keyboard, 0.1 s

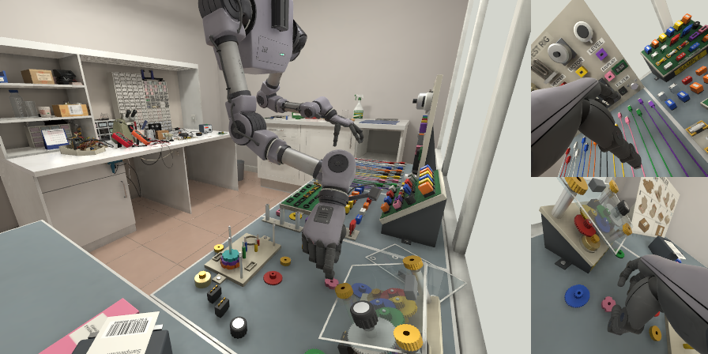R 137 349 424, 7 100 -5, -55 0 -84, 21, tips 15 22 109, 23 71 110, 5 44 74, -11 40 66, -27 38 60. L 381 201 1116, 20 97 -13, -81 24 53, 96, tips 15 12 123, 26 -105 124, 5 -106 125, -16 -106 122, -40 -102 103. Base. Camera 391, 0 31 95, 100 1 0

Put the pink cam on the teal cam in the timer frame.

R> f10
